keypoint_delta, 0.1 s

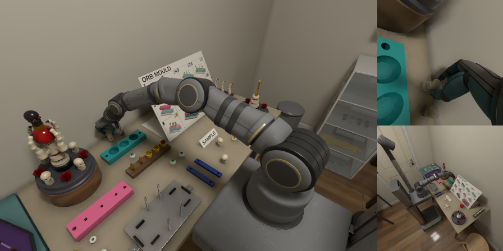R -341 550 611, 1 95 31, -100 0 4, 10, tips 13 23 104, 13 55 105, 6 37 57. Base. Camera 1400, 0 64 77, 100 0 0

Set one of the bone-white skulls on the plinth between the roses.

R541451493494499500514499501t501512497i501488497m500500499 B500500500
